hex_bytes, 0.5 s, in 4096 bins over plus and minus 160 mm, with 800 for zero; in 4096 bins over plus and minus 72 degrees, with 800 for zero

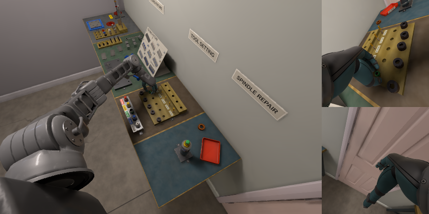R 345 300 -346, 0 100 0, 89 0 45, 96, tips 15 -12 123, 21 106 124, 4 106 125, -13 107 122. L -74 748 634, 0 100 0, -95 0 32, 26, tips 15 -26 125, 24 -67 125, 6 -68 125, -10 -40 66. Base. Head 63 56. Camera 784, 0 83 56, 100 0 0

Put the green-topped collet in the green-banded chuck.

8008008008008008000008008008008008008008008008008008008007FF7FC83B800800800EB07FB7A58027FA863801800865801800800800800800800800800
